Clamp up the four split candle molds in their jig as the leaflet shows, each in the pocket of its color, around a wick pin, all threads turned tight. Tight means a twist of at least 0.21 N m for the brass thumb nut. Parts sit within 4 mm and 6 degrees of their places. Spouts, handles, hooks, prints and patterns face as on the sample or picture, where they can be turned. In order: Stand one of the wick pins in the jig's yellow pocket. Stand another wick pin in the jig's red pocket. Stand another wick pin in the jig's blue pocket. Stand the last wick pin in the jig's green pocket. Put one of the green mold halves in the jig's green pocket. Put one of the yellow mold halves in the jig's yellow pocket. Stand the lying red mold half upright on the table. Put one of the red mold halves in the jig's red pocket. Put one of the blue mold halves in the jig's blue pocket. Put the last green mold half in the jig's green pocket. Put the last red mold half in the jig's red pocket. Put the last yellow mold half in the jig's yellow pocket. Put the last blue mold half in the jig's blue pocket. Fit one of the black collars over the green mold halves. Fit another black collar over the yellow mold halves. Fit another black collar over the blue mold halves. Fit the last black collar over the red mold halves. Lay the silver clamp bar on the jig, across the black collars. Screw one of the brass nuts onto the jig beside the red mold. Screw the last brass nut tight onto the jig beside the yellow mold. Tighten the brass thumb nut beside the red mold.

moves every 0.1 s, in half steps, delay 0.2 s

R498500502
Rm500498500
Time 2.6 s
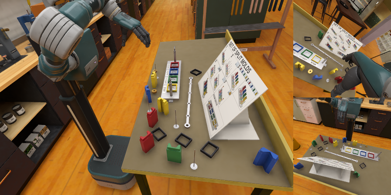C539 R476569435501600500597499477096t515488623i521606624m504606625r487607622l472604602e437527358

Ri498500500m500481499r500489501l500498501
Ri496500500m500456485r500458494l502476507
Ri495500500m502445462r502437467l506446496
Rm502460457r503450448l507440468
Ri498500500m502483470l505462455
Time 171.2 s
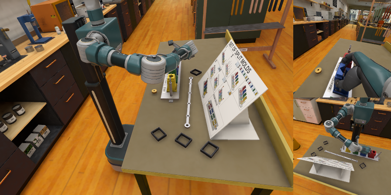C539 R521631500452583528523482596049t516515624i523580625m506579625r490543556l478542551e492585399

Rt499526494i499486498
R494512504
hold
R494508504
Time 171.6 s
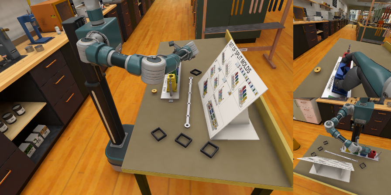C539 R522631500452583528523482596049t517515624i523580625m507579625r490543556l478542551e492585399

R494500504
R494498504
hold
hold
hold
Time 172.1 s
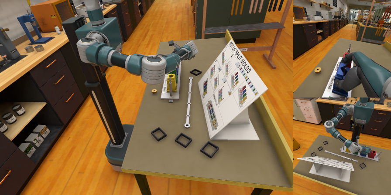C539 R521631500452583527523482596049t515515624i523580625m506579625r490543556l478542551e492585399

R496494502498498496500
R496488502498498494500e502482498
R496484502497498492500
R498484500497500492500
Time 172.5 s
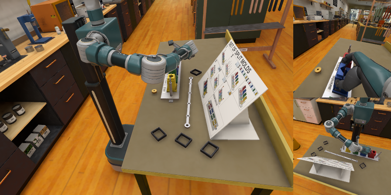C539 R521630500453584526522483596049t514515624i523580625m506579625r490543556l478542551e492583399

R498494502
R500506502500500498500
R498516502
R500516502
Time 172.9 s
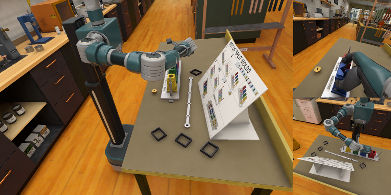C539 R521629500456586525521483596049t514515624i523580625m506579625r490543556l478542551e492581398

R500516502
R500514502
hold
R498510504
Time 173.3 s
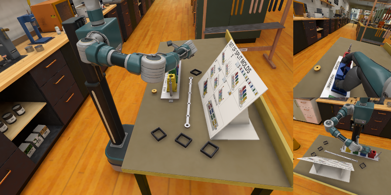C539 R522632500456586525521483596049t515515624i523579625m507579625r490543556l478542551e492583398

hold
hold
R498498504
R496500504t500514499i500494500m500494499
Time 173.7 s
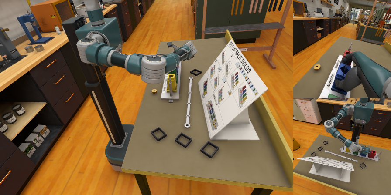C539 R522633500456586525521483596049t515515624i523579625m506579625r490543556l478542551e492584399

R498504504t499500500i501500500m501500500
Rt500499500i500501500m500501500
Rt500500499i500502500m500502500
R498502502t500499500i499503500m500503500
